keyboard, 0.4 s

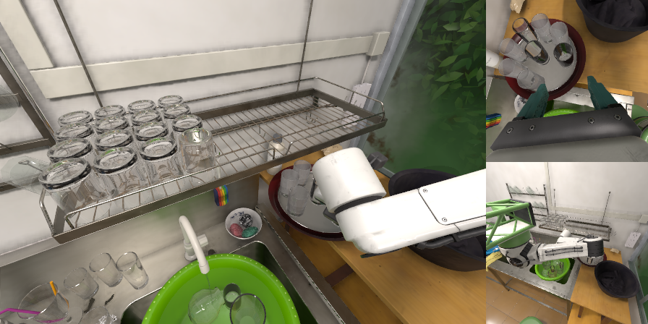R 231 386 318, 38 81 44, 73 3 -68, 76. Base. Head -15 38. Camera 1015, 0 62 79, 100 0 0

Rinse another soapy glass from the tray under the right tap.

> a31 f51 w29 i10 q11 l8
